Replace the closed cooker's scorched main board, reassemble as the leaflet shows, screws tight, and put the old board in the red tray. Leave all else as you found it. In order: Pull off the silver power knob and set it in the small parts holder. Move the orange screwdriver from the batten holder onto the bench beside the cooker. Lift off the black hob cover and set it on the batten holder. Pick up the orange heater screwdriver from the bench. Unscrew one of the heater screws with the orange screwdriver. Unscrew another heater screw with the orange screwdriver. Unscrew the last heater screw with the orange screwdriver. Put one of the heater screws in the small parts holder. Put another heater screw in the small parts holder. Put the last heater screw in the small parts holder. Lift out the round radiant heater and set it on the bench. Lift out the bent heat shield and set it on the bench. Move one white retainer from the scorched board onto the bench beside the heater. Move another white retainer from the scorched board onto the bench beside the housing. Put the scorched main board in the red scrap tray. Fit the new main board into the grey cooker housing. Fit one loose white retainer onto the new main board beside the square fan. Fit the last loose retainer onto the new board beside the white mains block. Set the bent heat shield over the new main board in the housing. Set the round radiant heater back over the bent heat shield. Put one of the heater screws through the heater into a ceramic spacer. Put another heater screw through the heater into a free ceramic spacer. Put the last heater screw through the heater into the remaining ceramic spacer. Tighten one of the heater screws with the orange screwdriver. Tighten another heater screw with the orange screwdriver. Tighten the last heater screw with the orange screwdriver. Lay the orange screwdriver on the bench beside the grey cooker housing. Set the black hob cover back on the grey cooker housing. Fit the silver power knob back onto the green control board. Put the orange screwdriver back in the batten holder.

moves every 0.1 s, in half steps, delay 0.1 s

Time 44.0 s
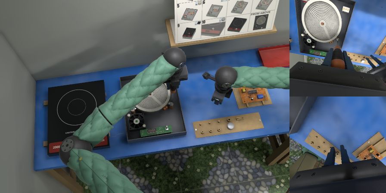C563 R574825410500600500544500590017e699765391 L522798415500600500599500514029e430766331

L501496497501500502500
hold
L499496498
hold
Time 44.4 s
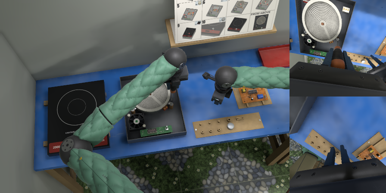C563 R574825410500600500544500590017e699766391 L522798415500600500599500514029e430766331

hold
R498498496 L496498497
hold
hold
hold
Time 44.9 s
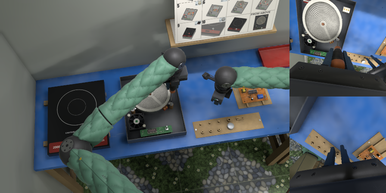C563 R574825410500600500544500590017e698766392 L521798415500600500599500514029e430766331

L501496497500542500500
L501496497500584500500
R499496498 L501494497500600500500
L503496496500600500500
